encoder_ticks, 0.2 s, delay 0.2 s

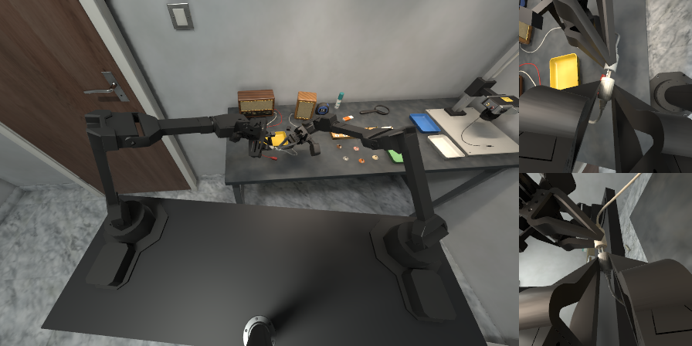R joints 31 49 68 76 90 127, 396 -36 132, -59 78 -21, 46 11 -88, 13. L joints 54 23 86 1 37 132, 391 8 140, 31 -45 -84, -91 11 -40, 14. Camera -135 6 696, 58 5 -82, 8 -100 0
2402,2609,2817,2916,3072,3489,13,2664,2315,3028,2059,2470,3546,14

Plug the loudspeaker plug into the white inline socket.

2406,2609,2810,2916,3070,3495,3,2665,2316,3027,2057,2467,3541,4
